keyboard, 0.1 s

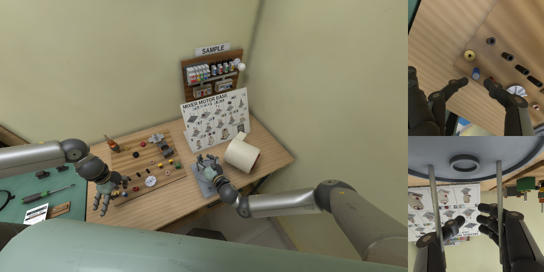R -3 660 379, -44 28 85, -89 0 -46, 20, tips 0 -30 141, 23 12 143, 0 8 142, -23 11 143. L -387 677 217, -1 100 -2, 51 2 86, 28, tips 0 23 145, 23 -103 129, 0 -22 146, -23 -101 131. Base. Head 7 51. Camera 1571, 0 78 63, 100 0 0

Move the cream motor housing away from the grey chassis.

R> f2 i1 x15 thumb 0 -4 1 index 0 3 1 middle 0 3 2 ring 0 3 1
